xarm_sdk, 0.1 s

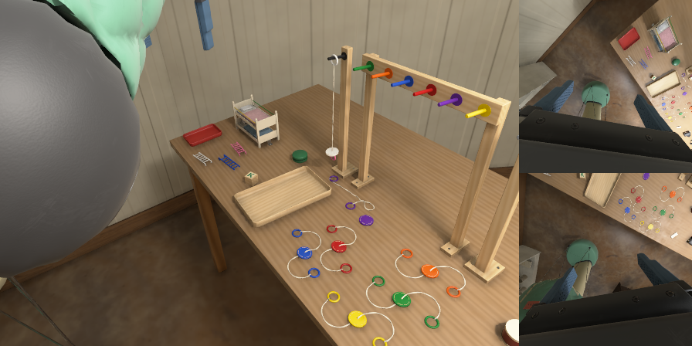R 397 -505 589, 0 0 -100, 0 -100 0, 110. L 806 -3 605, 0 0 -100, 0 -100 0, 110. Camera -134 -871 781, 72 33 -61, 34 -93 -10
right.set_servo_cartesian([397.3, -504.7, 588.8, -179.9, 0.1, 0.0])
right.set_gripper_position(850)
left.set_servo_cartesian([806.0, -2.6, 605.4, -179.9, 0.0, 0.0])
left.set_gripper_position(850)

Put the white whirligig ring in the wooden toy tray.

right.set_servo_cartesian([397.8, -505.5, 588.1, -179.9, 0.1, 0.0])
right.set_gripper_position(541)
left.set_servo_cartesian([806.1, -2.5, 604.9, -179.9, 0.0, 0.0])
